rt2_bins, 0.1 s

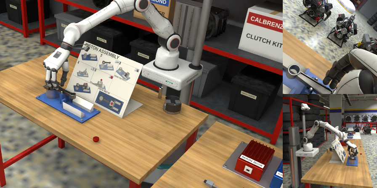R 767 -249 103, 0 0 -100, 100 0 0, 23, tips 21 44 177, 33 88 178, 9 89 178, -15 61 80, -31 60 73. Camera 1856 952 1009, -73 -46 -50, -57 82 9

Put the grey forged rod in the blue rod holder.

0 124 131 148 128 128 125 201 128 126 128 128 129 128 128 130 128 128 127 130 128 127 130
